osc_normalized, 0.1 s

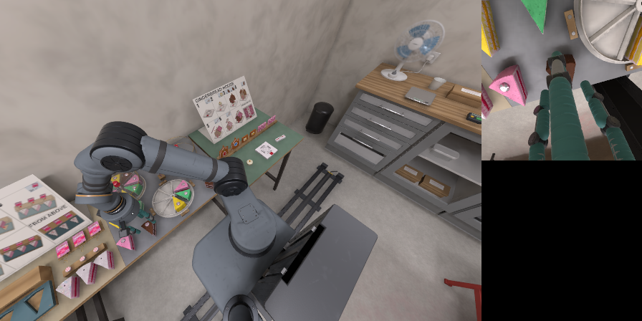R 434 279 74, 0 1 -100, 43 -90 -1, 61. Base. Camera -7 117 799, 43 -42 -80, -70 -72 0

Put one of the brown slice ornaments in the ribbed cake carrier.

[-0.004, -0.004, -0.053, -0.001, 0.000, -0.003, 0.21, 0.000, 0.000, 0.000]
